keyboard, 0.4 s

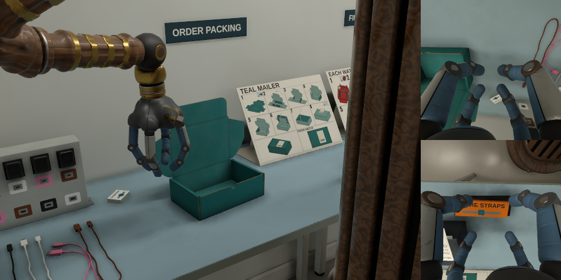R 498 510 1159, 0 100 0, -97 0 23, 98, tips 0 -59 179, 59 0 179, 0 59 179, -59 0 179. L -138 393 933, 2 100 6, -16 6 -99, 43, tips 0 31 179, 31 0 179, 0 -31 179, -31 0 179. Base. Camera 590, -1 34 94, 100 4 0

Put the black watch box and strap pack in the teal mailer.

R> f6 s1 x1 L> x1
